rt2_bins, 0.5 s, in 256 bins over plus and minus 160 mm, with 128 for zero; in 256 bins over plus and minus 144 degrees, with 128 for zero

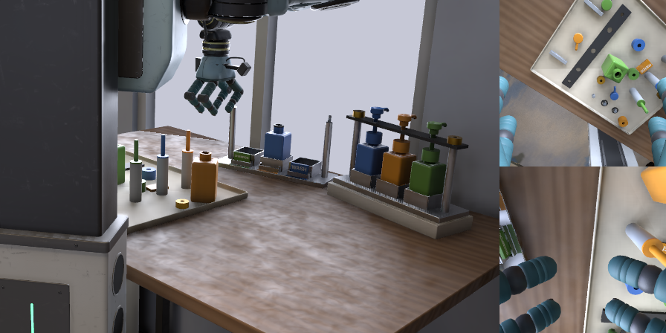R 489 -156 152, 0 -2 -100, -84 54 -1, 32, tips 19 -24 109, 19 24 109, -19 24 109, -19 -24 109. L 472 145 362, 0 0 -100, 0 -100 0, 112, tips 19 66 131, 19 -66 131, -19 -66 131, -19 66 131. Base. Camera -1013 -354 478, 96 7 -28, 9 -99 6

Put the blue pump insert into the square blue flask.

0 61 189 126 128 128 128 180 128 128 128 128 128 128 128 128 128 128 128 128 128 128 128 128 128 128 0 128 128 128 128 128 128 128 128 128 128 128 128 128 128 128
